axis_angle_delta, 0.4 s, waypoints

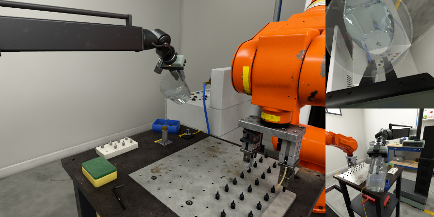R 15 1069 214, -26 73 -63, -94 -34 0, 22. Camera 681 358 339, -71 64 -28, 67 74 -1

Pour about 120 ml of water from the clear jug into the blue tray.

position: 0.1 -0.2 0.2; gripper: 0.0
